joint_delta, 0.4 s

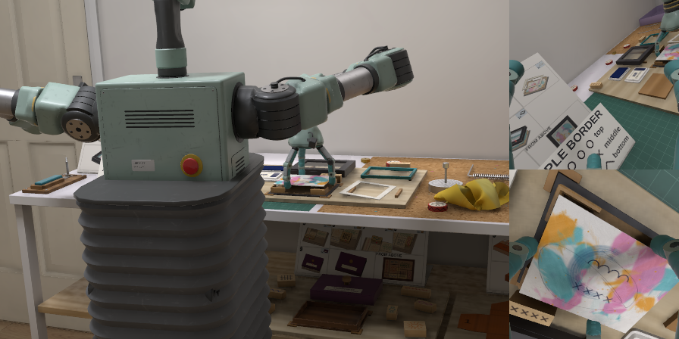R joints 102 40 -110 109 -111 90 137, 472 -192 844, 0 0 -100, 13 99 0, 123, tips 0 -68 147, 61 34 147, -61 35 147. L joints 30 103 -48 123 22 32 142, 434 317 1029, 65 -75 -10, -74 -66 11, 142, tips 0 82 147, 71 -41 147, -71 -41 147. Torso joints 268. Base. Camera -1410 -550 1313, 94 25 -22, 25 -97 -5

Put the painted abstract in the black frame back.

R489500498500492491506485t500501500i494499501m505499501 B500500500
